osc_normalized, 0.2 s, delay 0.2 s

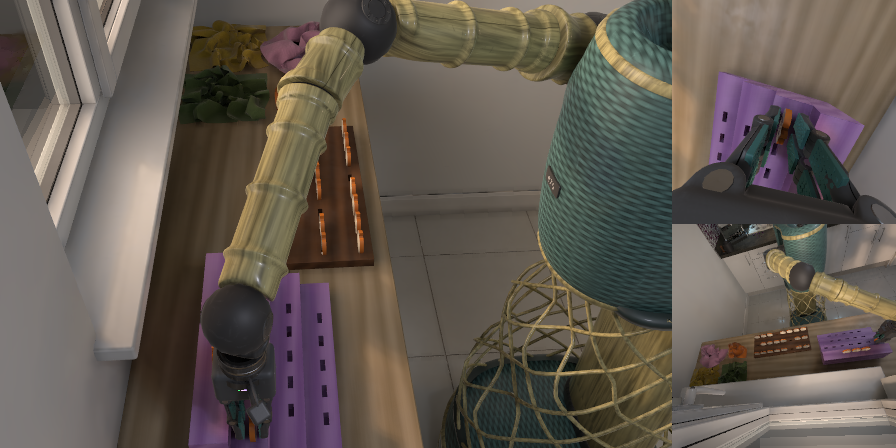R 735 338 129, 0 -1 -100, 100 -3 0, 21. Camera 669 877 1026, -7 -72 -69, -100 9 1

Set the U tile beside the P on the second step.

[-0.039, -0.231, 0.067, 0.000, 0.000, 0.000, 0.49]
